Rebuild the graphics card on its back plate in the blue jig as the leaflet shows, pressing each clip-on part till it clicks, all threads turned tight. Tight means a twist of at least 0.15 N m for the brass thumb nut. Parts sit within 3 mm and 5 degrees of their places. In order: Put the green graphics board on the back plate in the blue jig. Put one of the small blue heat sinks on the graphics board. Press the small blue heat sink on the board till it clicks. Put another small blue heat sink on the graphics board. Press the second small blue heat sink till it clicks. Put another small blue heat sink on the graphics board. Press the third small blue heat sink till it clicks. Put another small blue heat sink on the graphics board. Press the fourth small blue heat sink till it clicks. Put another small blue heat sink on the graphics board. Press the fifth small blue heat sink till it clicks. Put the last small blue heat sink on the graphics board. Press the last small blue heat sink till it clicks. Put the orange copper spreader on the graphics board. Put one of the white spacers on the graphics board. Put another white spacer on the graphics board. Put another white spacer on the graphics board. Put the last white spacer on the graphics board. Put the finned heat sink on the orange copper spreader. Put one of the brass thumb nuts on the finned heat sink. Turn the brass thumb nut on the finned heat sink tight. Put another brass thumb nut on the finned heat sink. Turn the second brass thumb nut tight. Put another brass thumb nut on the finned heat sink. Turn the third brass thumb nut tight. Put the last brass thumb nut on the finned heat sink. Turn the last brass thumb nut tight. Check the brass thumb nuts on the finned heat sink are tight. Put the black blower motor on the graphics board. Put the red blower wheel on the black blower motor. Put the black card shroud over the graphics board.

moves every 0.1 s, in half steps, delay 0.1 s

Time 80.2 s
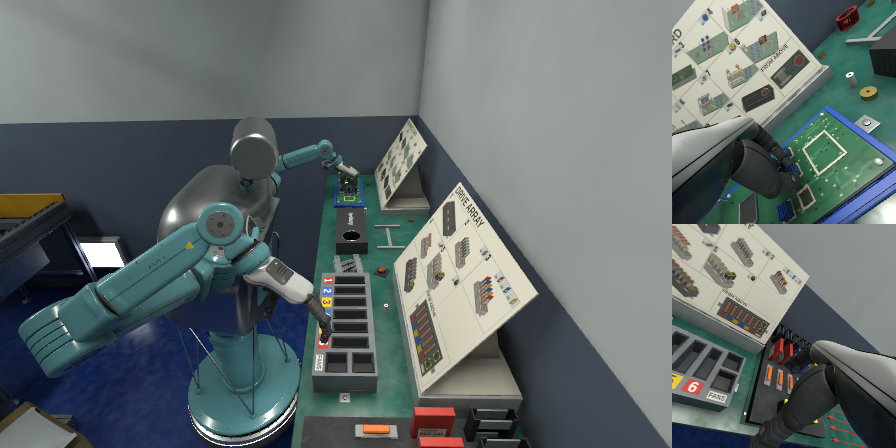C531 R477615355500600500593500462096t515488623i521606624m504606625e395599335 L509667601500600500400500499004t516467624i516442626m506456568e416637594

hold
Lt500497499i500503499
L500502500t500499500i500501500
Lt500501500i500499500
Lt500501500i500498500
Lt500502500i500498500
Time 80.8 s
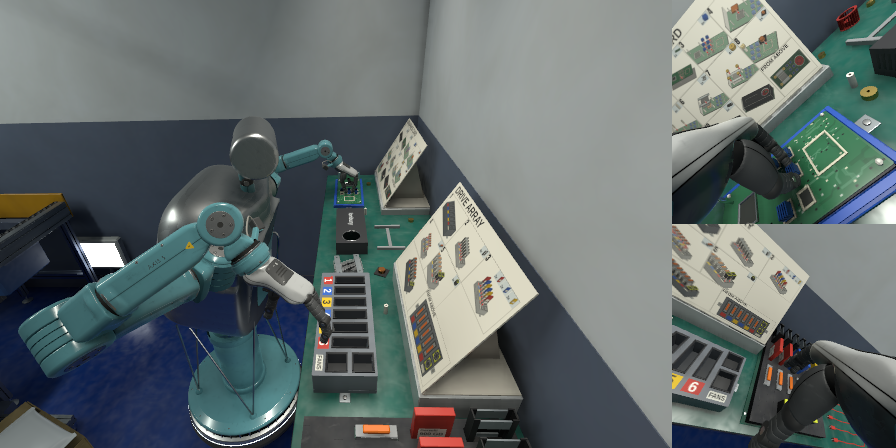C531 R477615355500600500593500462096t515488623i521606624m504606625e395599335 L509667601500600500400500499005t516469624i516442626m506456568e416637594

Lt500502500i500497500
Lt500504500i499496500
Lt500502500i499495500m500500502
Lt500499500m500501503
Lt500499500i499496500m500501503
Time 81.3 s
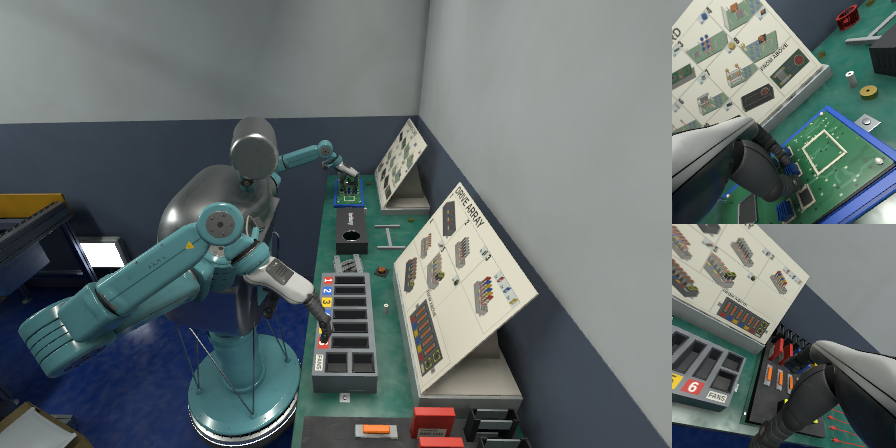C531 R477615355500600500593500462096t515488623i521606624m504606625e395599335 L509667601500600500400500499010t515472624i516439626m506456569e416637594

Lt500499500i499495500m500500502
hold
L500498500i499494500
L500484500i499494501
L498474501
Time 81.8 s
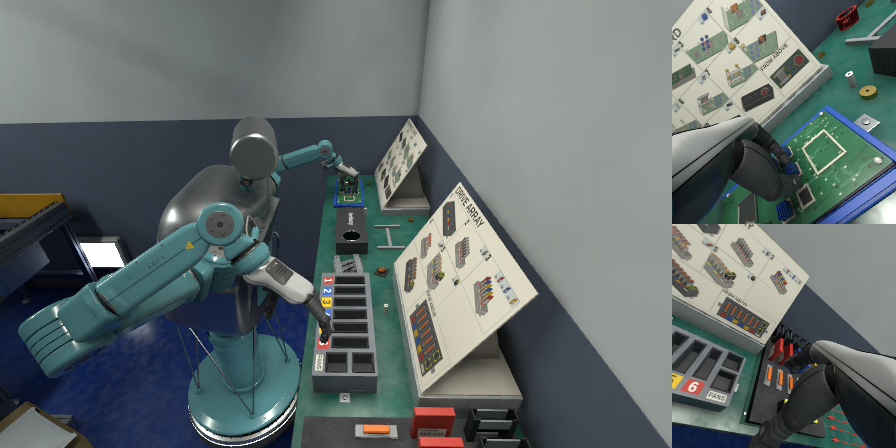C531 R477615355500600500593500462096t515488623i521606624m504606625e395599335 L508667601500600500400500499010t516471624i515436625m506456572e416637594

L482478500e491510496
L465492502i500501500m500500501e477520490
L472502503i500503500e479518490
L489508501m500500502
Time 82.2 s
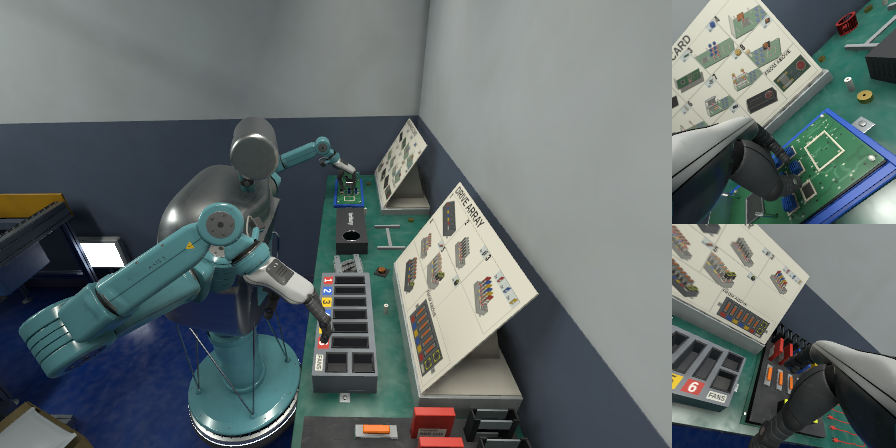C531 R478615355500600500593500462096t515488623i521606624m504606625e395599335 L505663602500600500400500499012t516471624i515432626m507456572e414638593

L499514498
L499522498
L496532500
L496540500
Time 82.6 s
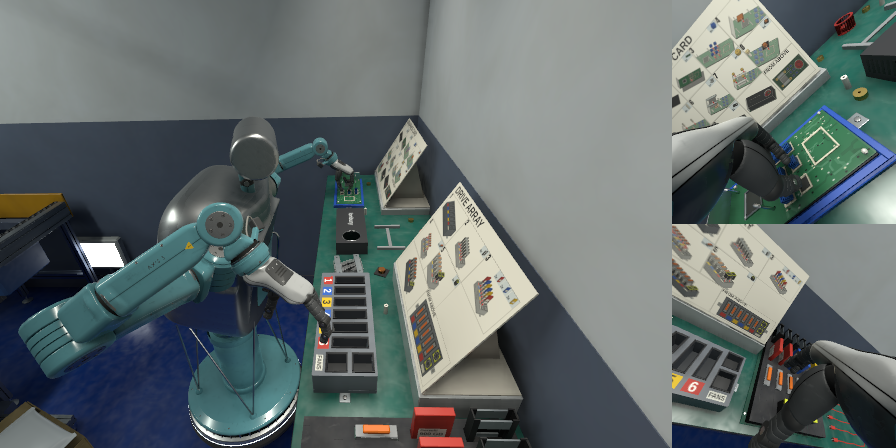C531 R477615355500600500593500462096t515488623i521606624m504606625e395599335 L504664602502600501400502499010t516471624i515436625m507456574e412639592

L494540501
L494538501
hold
hold
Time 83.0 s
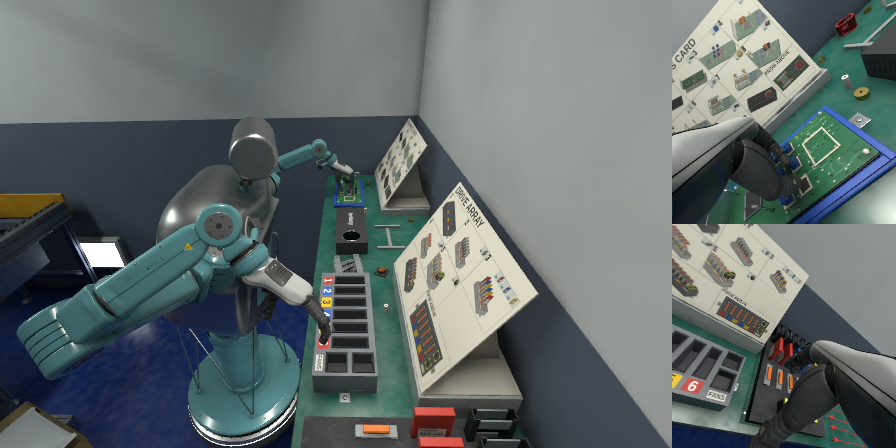C531 R477616355500600500593500462096t515488623i521606624m504606625e395599335 L504665602504600501400504499009t516471624i515438624m507456574e412640592

L494516501t500502500i500494501
L496496500e509494504
L501478497i500494501e517492507
L510462488499498503500
L527464470496496502500i500501500
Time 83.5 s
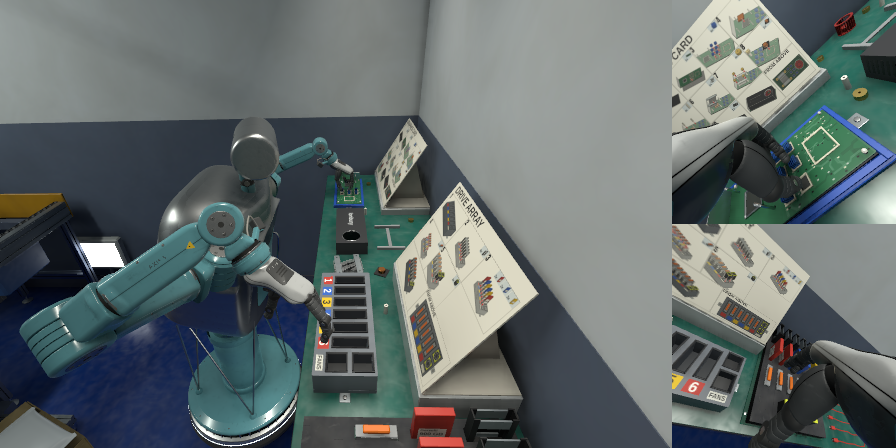C531 R478615355500600500593500462096t515488623i521606624m504606625e396599335 L504663602501600500400501499014t515473624i515432625m507456574e413639592

L548478448496494500500
L568492427494490501500
L577496410493488499500
L580498398490488498500
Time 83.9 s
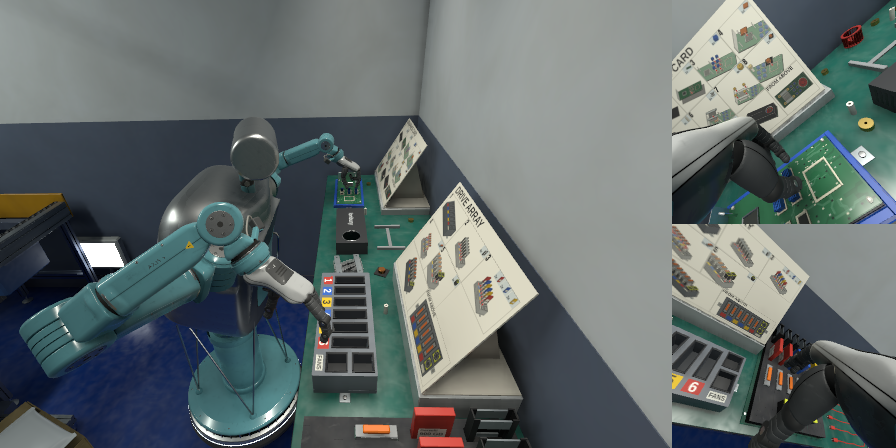C531 R477615355500600500593500462096t515488623i521606624m504606625e395599335 L515658589500600496400500493014t515473624i516433626m507456574e424630596

L575500389490488498500
L565502383490488498500
L554502378489488497500
L542500372489486497500
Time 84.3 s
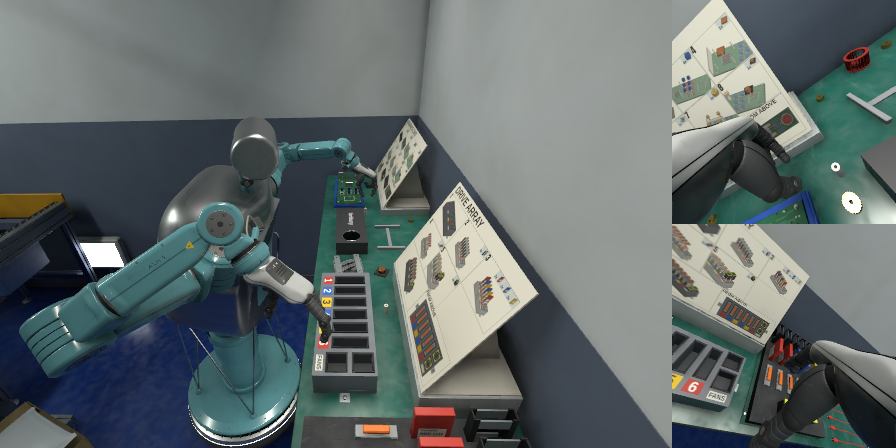C531 R477615355500600500593500462096t515488623i521606624m504606625e396599335 L530658566501599490401500484014t515473624i516433626m507456574e441617597

L533500368489486497500
L529500368489488497500e596444468
L527500369489488497500e600444453
L526500367492486497500e607446442
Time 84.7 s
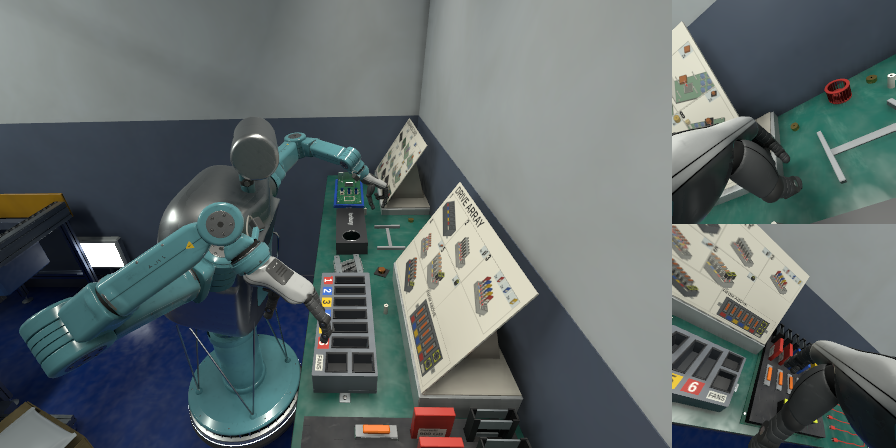C531 R478615355500600500593500462096t515488623i521606624m504606625e395598335 L536658541504599484403500476014t515473624i516433626m507456574e456609593

L526502367492486497500e607454429
L526500367489488497500e603462420
L527498369489488497500e594472408
L527500369491486496500e590480399
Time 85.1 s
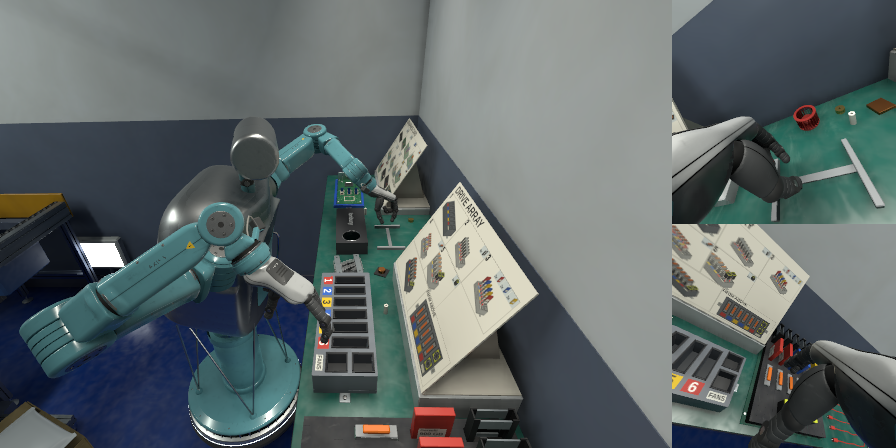C531 R478615355500600500593500462096t515488623i521606624m504606625e396599335 L542658513507597479405500467014t515473624i516433626m507456574e478599578

L526502367491486496500e583488390
L526500367491488496500e571492385
L526500372491488496500e559500384
L523500387493490495500e543502397
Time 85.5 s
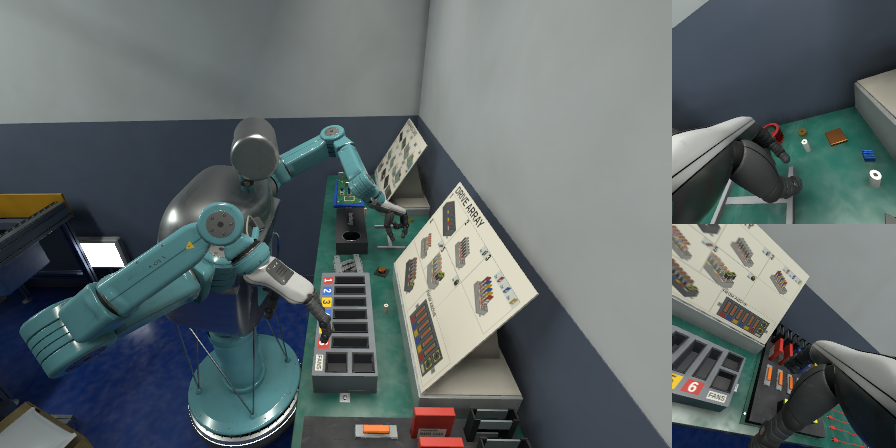C531 R477615355500600500593500462096t515488623i521606624m504606625e396599335 L547658486512596474409500458014t515473624i516433626m507456574e495596555

L518502408494492497500e530508415
L512512440496494497500e519510441
L506522468496498497500
L503520487
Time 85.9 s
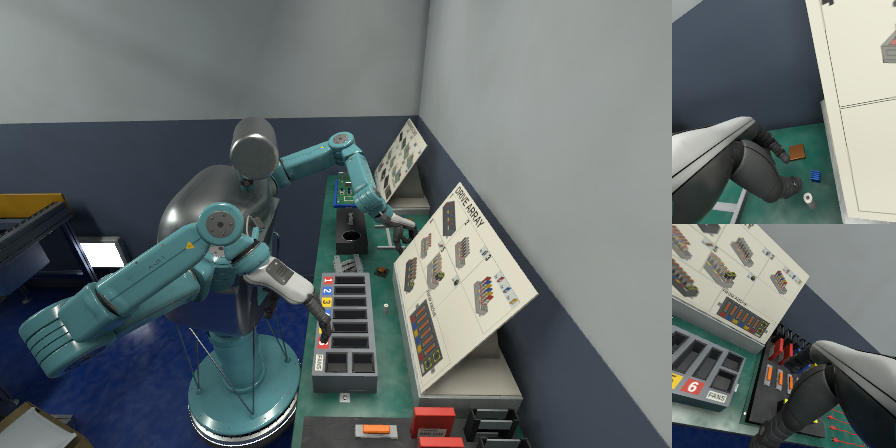C531 R477615355500600500593500462096t515488623i521606624m504606625e395599335 L551659466516594471412500453014t515473624i516433626m507456574e502597537

hold
hold
hold
hold
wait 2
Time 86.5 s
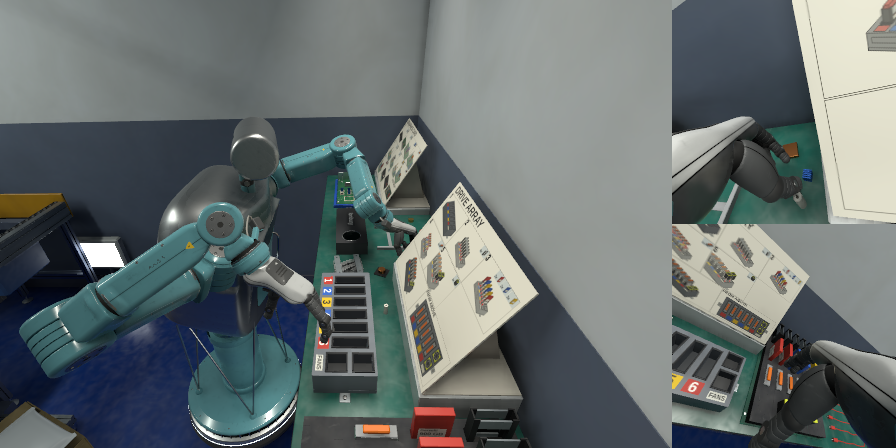C531 R477615355500600500593500462096t515488623i521606624m504606625e395599335 L551661464516594470412500453014t515473624i516433626m507456574e503598535

hold
L501500502
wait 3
L503508494503494501500
L505518488504488503500
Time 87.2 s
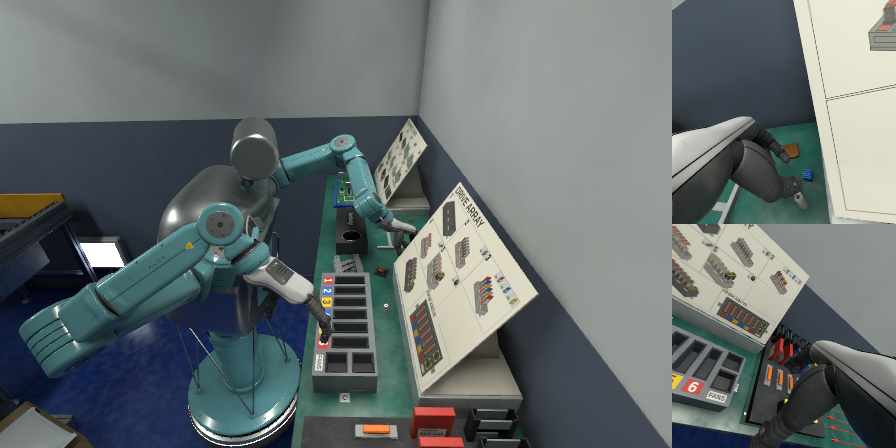C531 R477615355500600500593500462096t515488623i521606624m504606625e396599335 L552661465516594470412500452014t515473624i516433626m507456574e503599534

L508526485505486504500
L509528486505488504500
L507528487
L504528491502498499500
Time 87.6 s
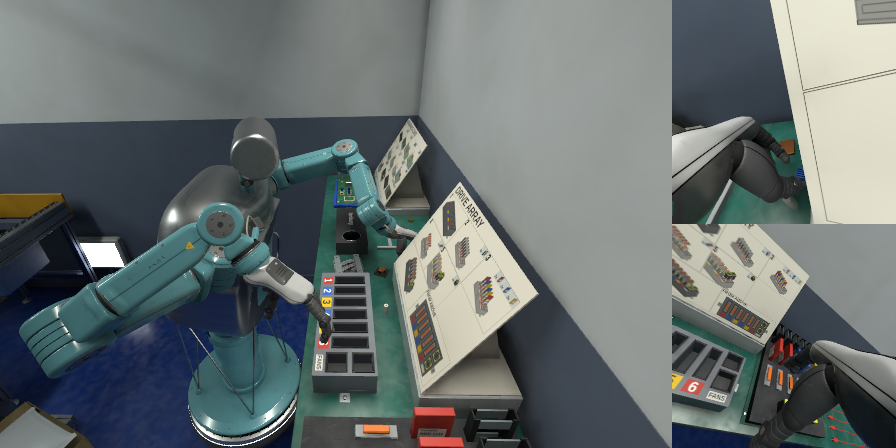C531 R477615355500600500593500462096t515488623i521606624m504606625e396599335 L553667462516595474417499445014t515473624i516433626m507456574e505602527

L504524495
L504520495
L503512496
hold
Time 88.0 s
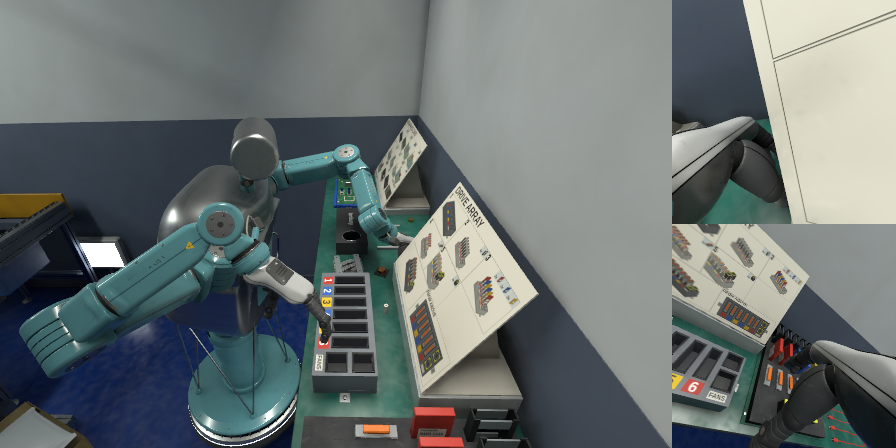C531 R477615355500600500593500462096t515488623i521606624m504606625e396599335 L554671461517595475417500445014t515473624i516433626m507456574e505605526

hold
hold
Lt500495500i500505500
hold
Lt500495500i500505500
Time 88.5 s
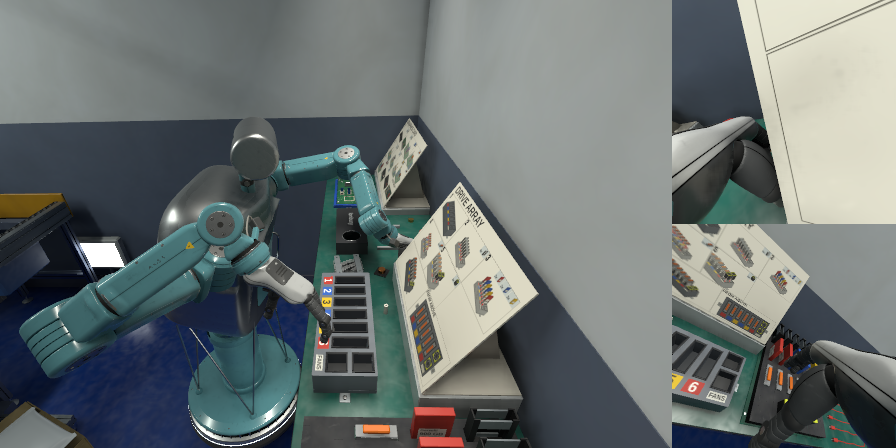C531 R477615355500600500593500462096t515488623i521606624m504606625e396599335 L554672460517595475417500445013t515472624i516434626m507456574e505605526

Lt499495500i500506500
Lt500497499i500504499
Li500504498m500500497
Lt501497498i501504498
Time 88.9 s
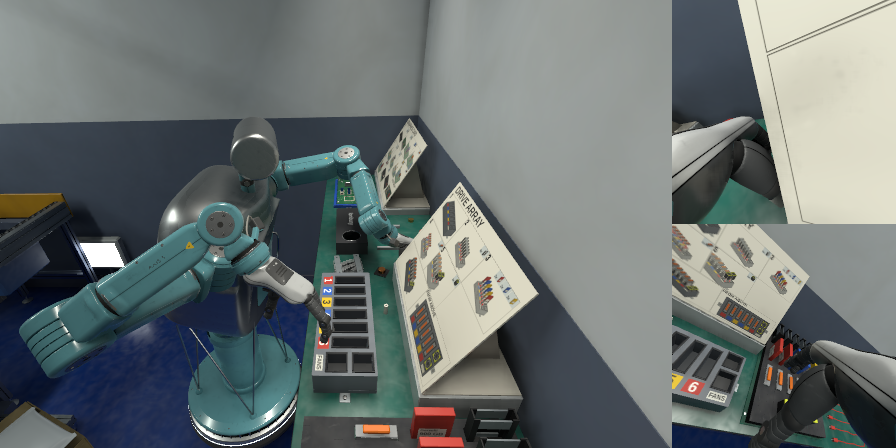C531 R477615355500600500593500462096t515488623i521606624m504606625e395599335 L554671460517595475417500445007t515469625i515438626m507456574e505605526

Lm500500497
L500494500t500496499m500500497
L498484501
L496468505e495476507
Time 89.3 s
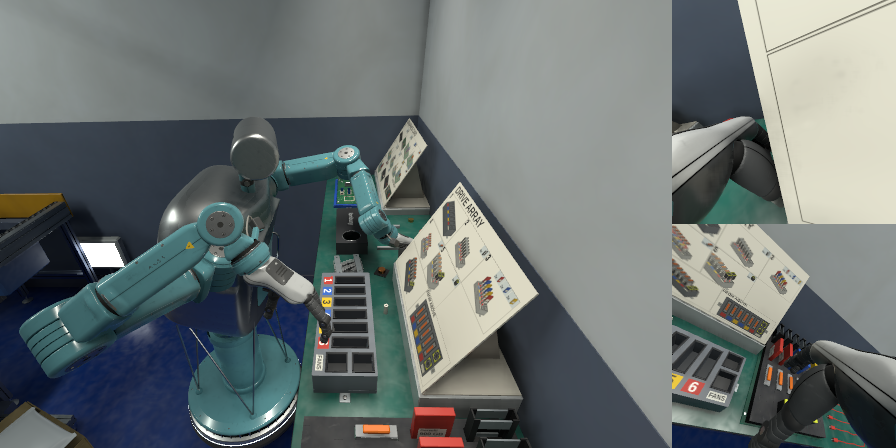C531 R477615355500600500593500462096t515488623i521606624m504606625e396599335 L554671460517595475417500445008t516469624i516438625m507456571e505605526

L494456510e491466514
L493454513
L494462510
L497476506
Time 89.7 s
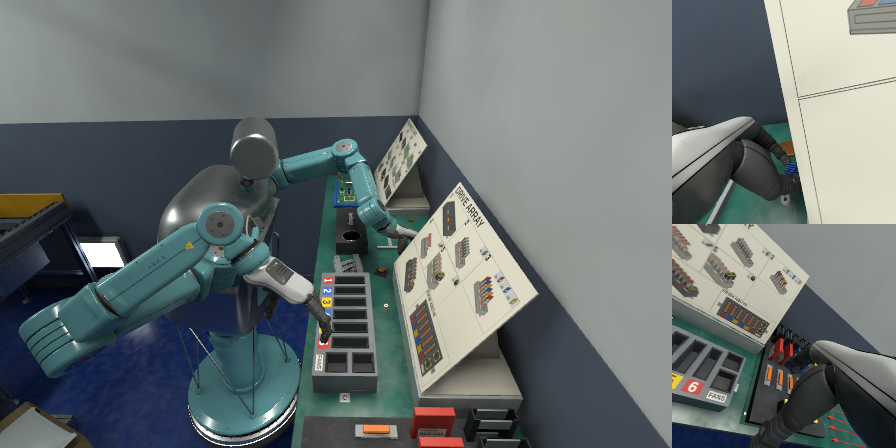C531 R477615355500600500593500462096t515488623i521606624m504606625e395599335 L553663462517595475417500445008t515469624i516438625m507456569e504599528

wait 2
L500500500
hold
L499500503
L497500515500504500500
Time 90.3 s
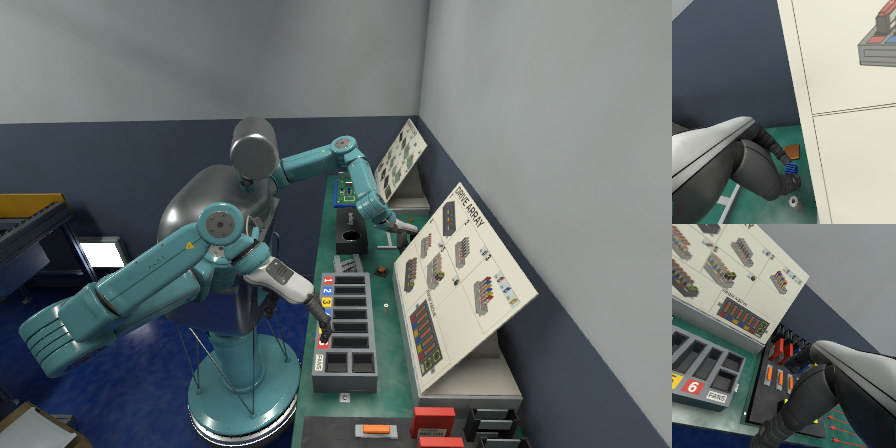C531 R477615355500600500593500462096t515488623i521606624m504606625e395599335 L553660463517595475417500445008t515469624i516438625m507456569e503598529

L494500532500508500500
L488500556500516500500
L484500574500520500500e476494589
L481500589500524500500e462494610
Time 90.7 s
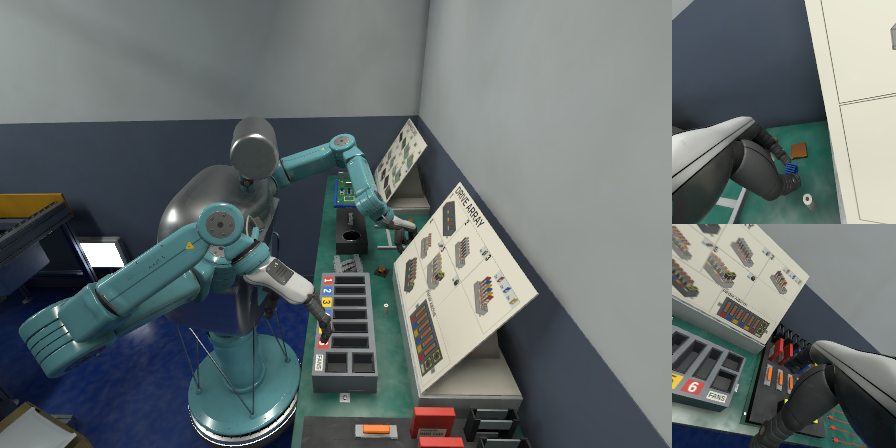C531 R478615355500600500593500462096t515488623i521606624m504606625e395599335 L551660471515595474413500452008t515469624i516438625m507456569e501597543

L478500597499528503500e451504618
L476500602499530503500e437510623
L477500604500528500500e428514614
L478500601500528500500e421518604
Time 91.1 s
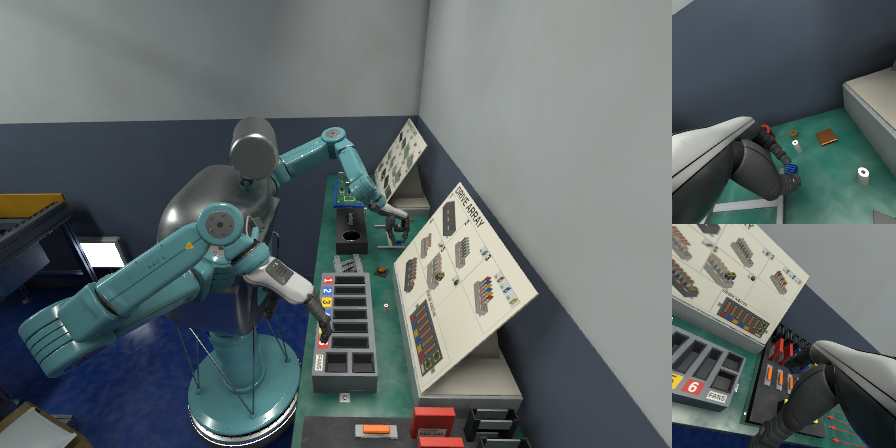C531 R478615355500600500593500462096t515488623i521606624m504606625e395599335 L546660492509595471405500470008t515469624i516438625m507456569e488599567

L478498601500528500500e414522594
L478500601500528500500e407526586
L476500602500528500500
L476502602501528502500
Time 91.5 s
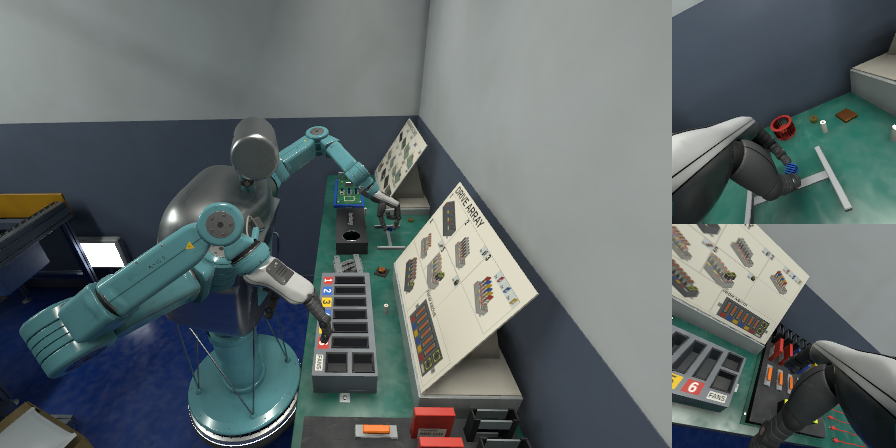C531 R478615355500600500593500462096t515488623i521606624m504606625e395599335 L542660510504595470401500487008t515469624i516438625m507456569e474602582

L479502603501528502500
L480500600500530500500
L478498601500530500500
L478498601500530500500
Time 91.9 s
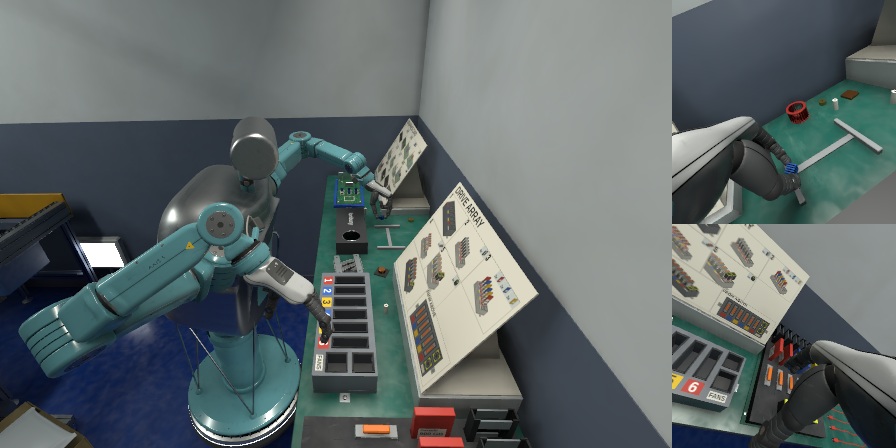C531 R478615355500600500593500462096t515488623i521606624m504606625e395599335 L537660531498595469400500507008t515469624i516438625m507456569e456610593

L478502601501530502500
L475502601503530501500
L473500600503530501500
L469498597500530500500
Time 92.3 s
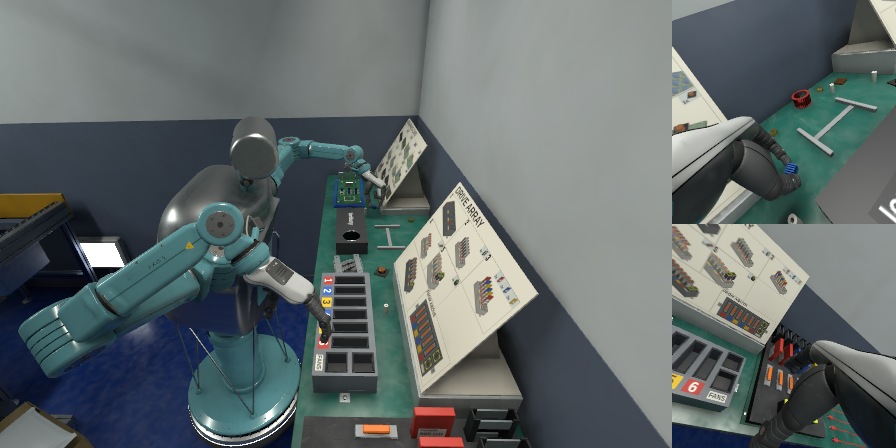C531 R478615355500600500593500462096t515488623i521606624m504606625e395599335 L532660553491595471404500528008t515469624i516438625m507456569e445616596

L464500595500530500500
L456502593500530500500
L449502589503530501500
L442500584503530501500
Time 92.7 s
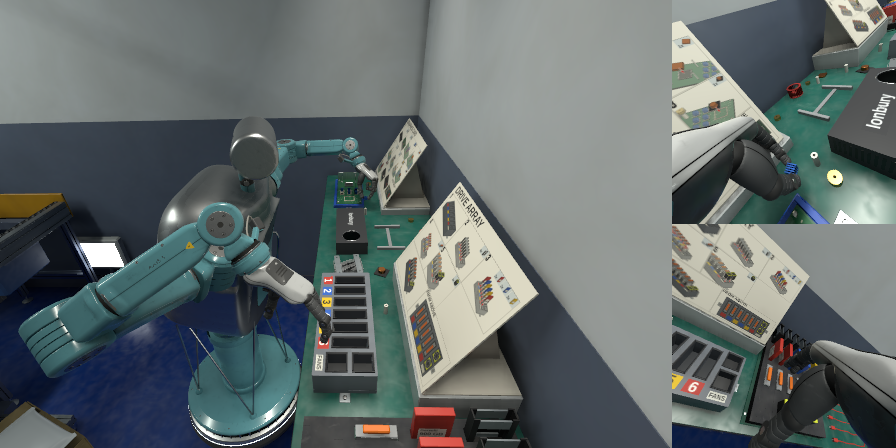C531 R477615355500600500593500462096t515488623i521606624m504606625e395599335 L523660575485595473413501549008t515469624i516438625m507456569e439618597

L436500581501530502500
L434500577501530502500t501496499i500502499m500500499
L434502572501528502500
L443502563501524502500
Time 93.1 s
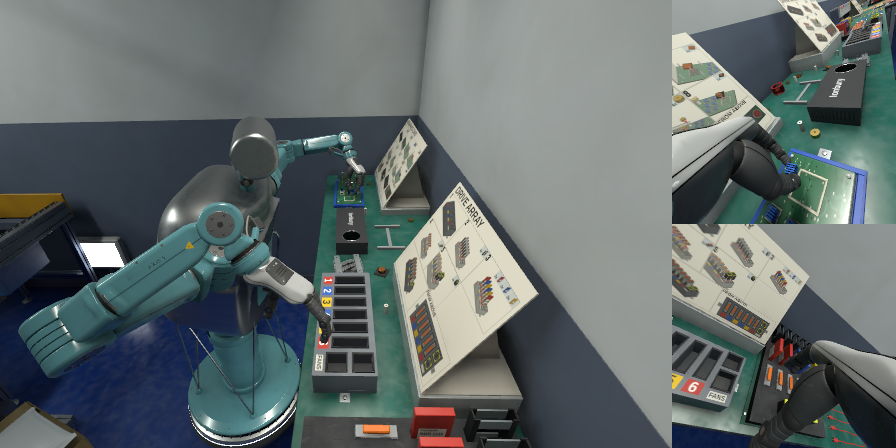C531 R477615355500600500593500462096t515488623i521606624m504606625e395599335 L511660590481595476424501565008t515469624i516438625m507456569e437619597

L454504551503520501500
L471514531504514503500
L486524516
L497518506501502502500
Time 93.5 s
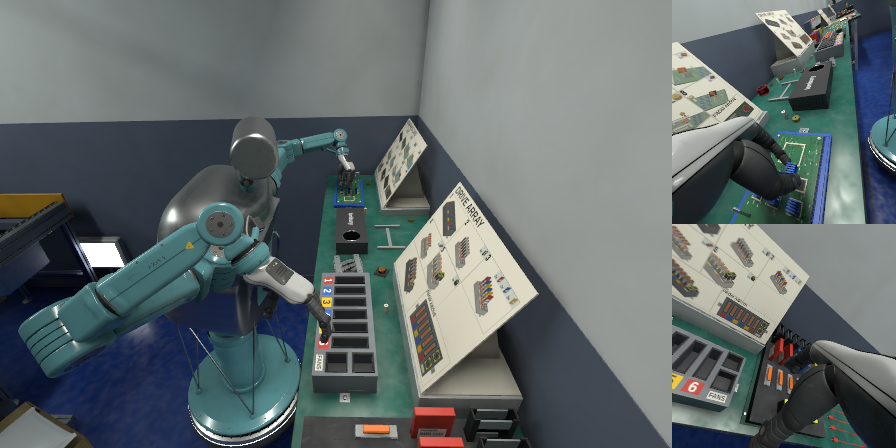C531 R477615355500600500593500462096t515488623i521606624m504606625e395599335 L501662601477595480434500575007t516469624i515438625m507456568e437619597

hold
hold
L500512500501504502500
L500522500501506502500
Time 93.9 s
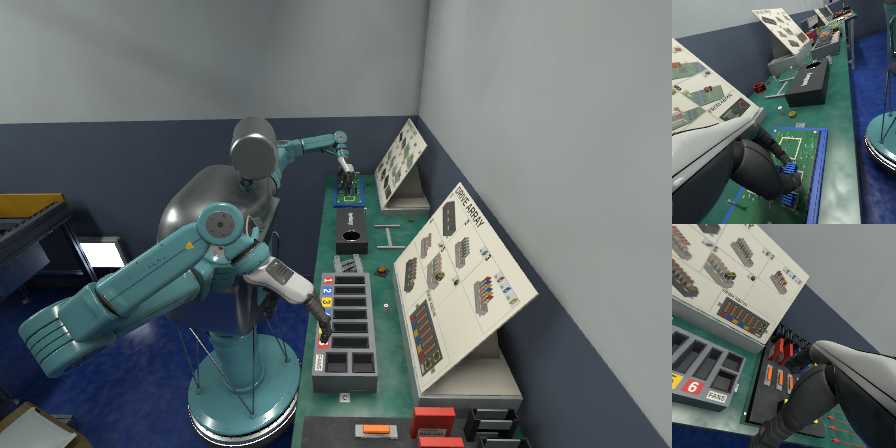C531 R477615355500600500593500462096t515488623i521606624m504606625e395599335 L500663602477595480434500575007t516469624i515438625m507456568e437619597

L500522500501504502500
L500516500
hold
hold
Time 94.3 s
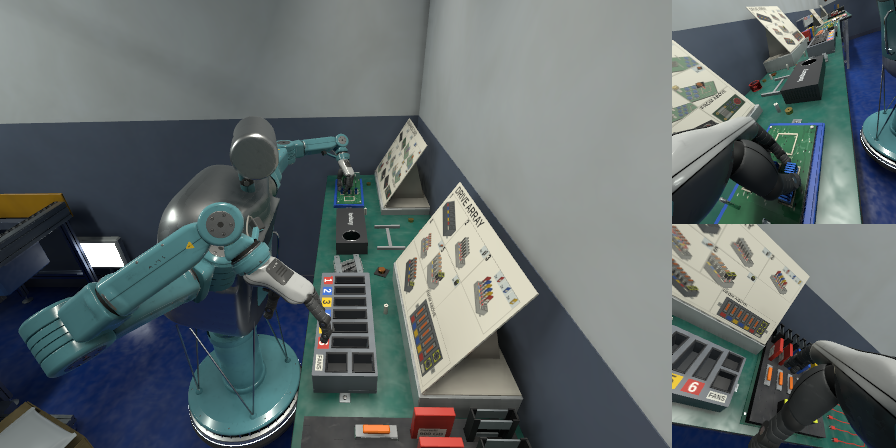C531 R477615355500600500593500462096t515488623i521606624m504606625e395599335 L500667602475595481436499577007t516469624i515437625m507456568e439619597

hold
Lt500498500i500502500
Lt499500500i500501500
Lt500501500i500499500
Li500500499
L500492500t500499500
L500478500t500499500i500501500
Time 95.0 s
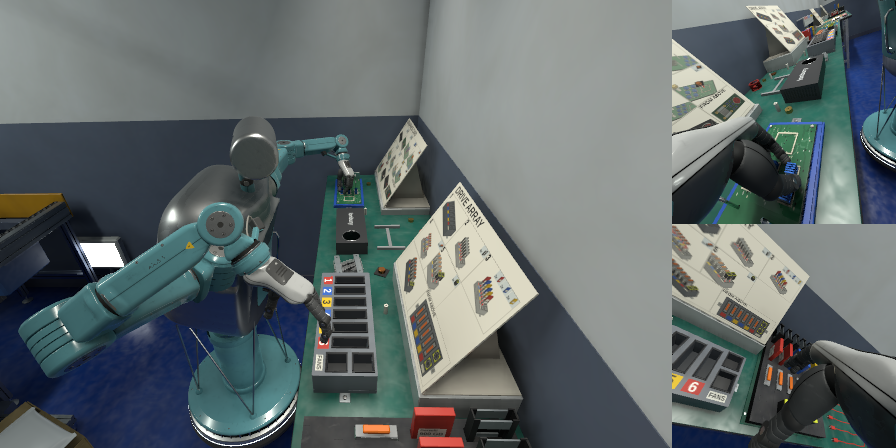C531 R477615355500600500593500462096t515488623i521606624m504606625e395599335 L500667602475595481436499577009t516470624i515437625m507456568e439619597

L496472502505500493500
L489480506517500480500t500501500i500500501m500500502
L483490511525500469500i500499500
L480500513527500466500i500499500
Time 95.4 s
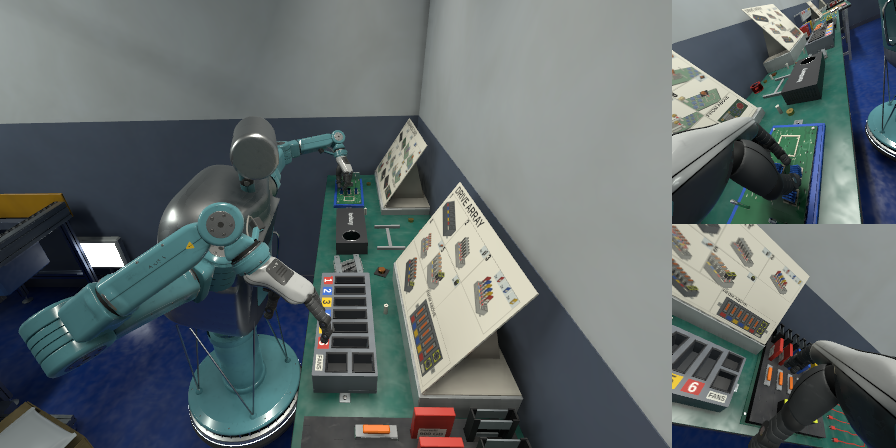C531 R478615355500600500593500462096t515488623i521606624m504606625e395599335 L499663603484598489436499577008t516469624i515437625m507456569e434620597

L485504510519500472500m499500502
L494508505511500486500m499500502
L499512503
L498518501m500500502
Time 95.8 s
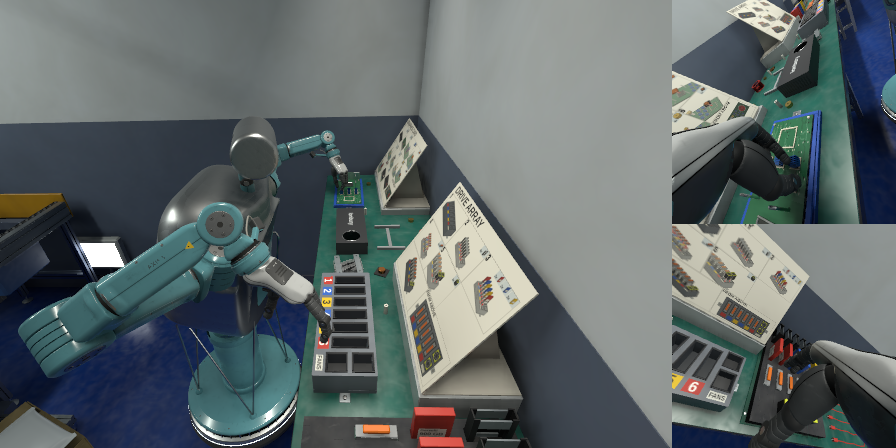C531 R477615355500600500593500462096t515488623i521606624m504606625e395599335 L498664605500600501436500577009t516470624i516436625m506456571e422624597

L496526502t499501500m500500502
L496536505i499499501
L494540505i499498501
Li499496502m500500501
